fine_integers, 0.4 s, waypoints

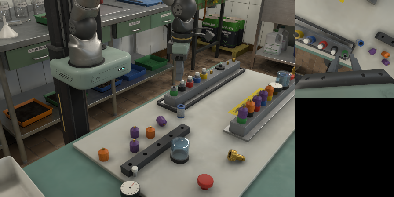R 540 25 135, 0 0 -100, 50 -87 0, 32. Camera 1079 -722 542, -59 65 -48, 74 68 0
54015,2492,13502,30328,8070,-85,3195

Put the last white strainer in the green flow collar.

59801,-12860,11160,30330,8065,-101,3195
